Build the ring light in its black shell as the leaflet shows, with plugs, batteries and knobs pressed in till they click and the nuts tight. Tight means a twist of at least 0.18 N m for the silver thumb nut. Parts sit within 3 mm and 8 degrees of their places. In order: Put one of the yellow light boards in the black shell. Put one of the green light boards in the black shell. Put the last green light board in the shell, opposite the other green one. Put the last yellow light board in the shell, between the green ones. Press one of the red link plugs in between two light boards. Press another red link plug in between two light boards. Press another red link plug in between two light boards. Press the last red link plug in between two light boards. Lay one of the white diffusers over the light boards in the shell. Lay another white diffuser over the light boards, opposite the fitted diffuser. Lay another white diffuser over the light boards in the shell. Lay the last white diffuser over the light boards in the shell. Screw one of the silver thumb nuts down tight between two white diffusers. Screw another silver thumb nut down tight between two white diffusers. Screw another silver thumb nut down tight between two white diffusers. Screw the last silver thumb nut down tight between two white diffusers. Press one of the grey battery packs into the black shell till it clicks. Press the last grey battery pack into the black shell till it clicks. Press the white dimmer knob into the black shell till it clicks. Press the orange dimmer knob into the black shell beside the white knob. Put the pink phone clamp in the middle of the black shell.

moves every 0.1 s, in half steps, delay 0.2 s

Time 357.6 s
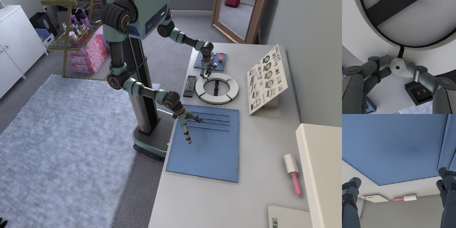C550 R511743420549583474546500589126t500425646i512574647m488574647e412683470 L542766559500600500438500422025t500522645i512479647m488479647e475684594

L499498502500390500500
L499498502500388500500
L500498500500390500500
L499498502500396500500
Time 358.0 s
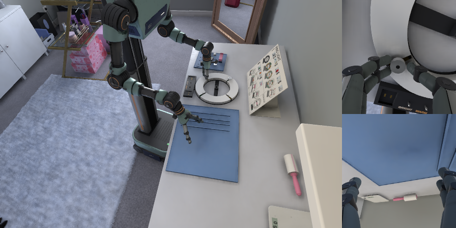C550 R511743420549583474546500589126t500425646i512574647m488574647e412683470 L543766559500600500526500403025t500522645i512479647m488479647e475684594

L499500502500432500500
L499500502500476500500
hold
hold
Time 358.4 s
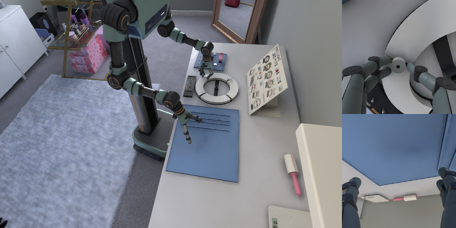C550 R511743420549583474546500589126t500425646i512574647m488574647e412683470 L543766559500600500576500435025t500522645i512479647m488479647e475684594

Lt500496500i500504500m500504500
Lt500495500i500505500m500505500
Li500505500m500505500
Lt500501500i500502500m500505500
L497498501500504500500t500498499i500502499m500502499
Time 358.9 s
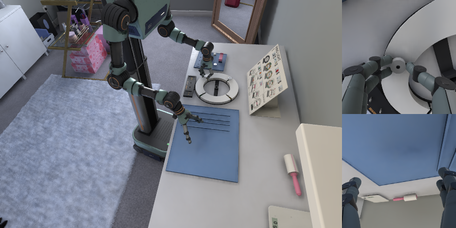C550 R511743420549583474546500589126t500425646i512574647m488574647e412683470 L543766559500600500576500435019t500519646i512482647m488483647e475684594

L497498501500522500500t500492497i500506498m500505498
L500498500500546500500t500487496i500509497m500507497
L500498500500578500500t500490497i500507498m500505498
L497498501500604500500i500508497m500505498
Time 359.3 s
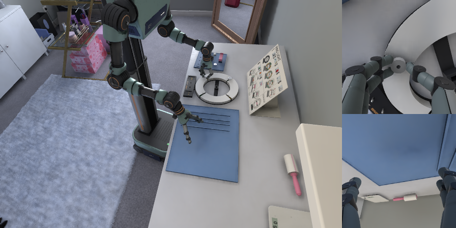C550 R511743420549583474546500589126t500425646i512574647m488574647e412683470 L543766559500600500568500427017t500518645i512483647m488485646e475684594

L497498501500614500500m500506498
L497498501500614500500t500491497i500509497
L499498502500614500500t500490496i500510497m500507498
L499498502498616499500t500488495i500511496m500508497
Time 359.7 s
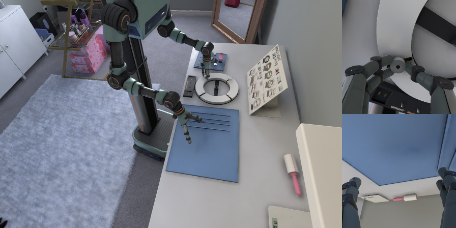C550 R511743420549583474546500589126t500425646i512574647m488574647e412683470 L542766559500600500510500400016t500517645i512483647m488485646e475684594

L500498500498616499500
L500498500500618500500m500508497
L500498500500616500500
L498498499500618500500
